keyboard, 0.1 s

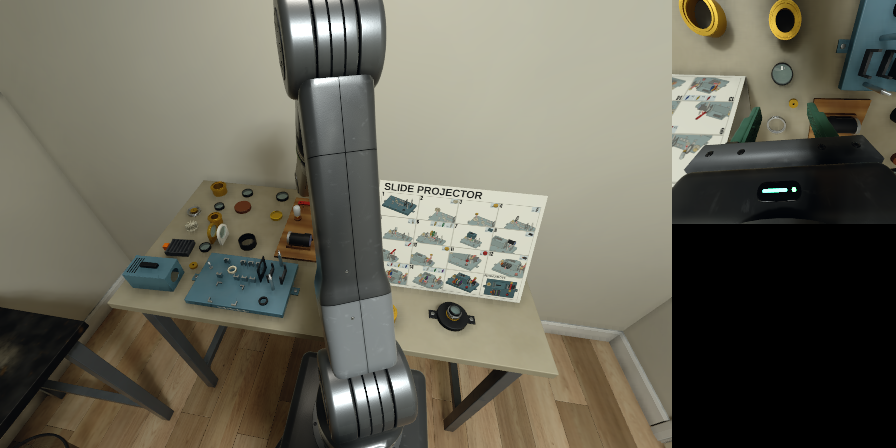R 12 619 548, 1 100 0, -100 1 5, 65. Base. Camera 751, 0 70 71, 100 0 0

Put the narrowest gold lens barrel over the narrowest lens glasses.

> a21 w10 q2
